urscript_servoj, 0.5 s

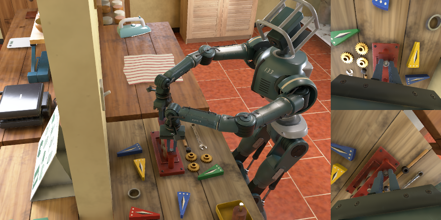R joints 95 -3 -114 35 -66 81 71, 609 -35 141, 0 0 -100, -58 -81 0, 16. L joints 84 25 -82 55 82 -91 -71, 610 213 139, 1 0 -100, 98 -19 1, 16. Torso joints 414. Base. Camera 876 1459 1269, -15 -80 -58, -98 18 1
servoj([1.6634, -0.0586, -1.9952, 0.6143, -1.1583, 1.4099, 1.2408]) # right
rq_move(218) # right
servoj([1.4636, 0.4410, -1.4247, 0.9648, 1.4289, -1.5884, -1.2475]) # left
rq_move(218) # left
set_torso([0.414])
set_base([0.000, 0.000, 0.0000])

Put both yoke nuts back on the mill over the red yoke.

servoj([1.7051, -0.0846, -2.1398, 0.6053, -1.0107, 1.3671, 2.3157]) # right
rq_move(255) # right
servoj([1.4791, 0.4458, -1.4551, 0.9678, 1.4494, -1.5849, -2.3490]) # left
rq_move(255) # left
set_torso([0.412])
set_base([0.000, 0.000, -0.0001])
